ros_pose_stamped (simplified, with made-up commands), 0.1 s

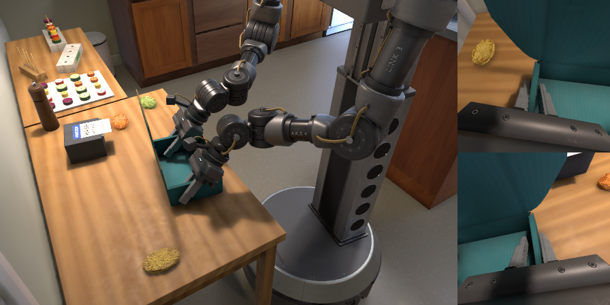R 501 -103 26, 70 -2 -72, -3 -100 0, 25. L 510 93 25, 71 10 -70, -5 -98 -20, 17. Base. Camera 626 726 707, -27 -71 -65, -93 37 -2
right_pose: {position: {x: 0.5007, y: -0.1030, z: 0.0259}, orientation: {x: 0.926, y: -0.013, z: 0.377, w: 0.007}}
right_gripper: {position: 0.0246}
left_pose: {position: {x: 0.5102, y: 0.0932, z: 0.0252}, orientation: {x: -0.920, y: 0.064, z: -0.378, w: 0.083}}
left_gripper: {position: 0.0174}
base: {forward: 0.0000, left: 0.0000, turn_left: 0.000}

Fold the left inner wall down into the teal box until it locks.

right_pose: {position: {x: 0.5017, y: -0.1039, z: 0.0180}, orientation: {x: 0.923, y: -0.015, z: 0.385, w: 0.007}}
left_pose: {position: {x: 0.5132, y: 0.0966, z: 0.0064}, orientation: {x: -0.916, y: 0.068, z: -0.384, w: 0.093}}
left_gripper: {position: 0.0261}
base: {forward: -0.0002, left: 0.0000, turn_left: -0.001}
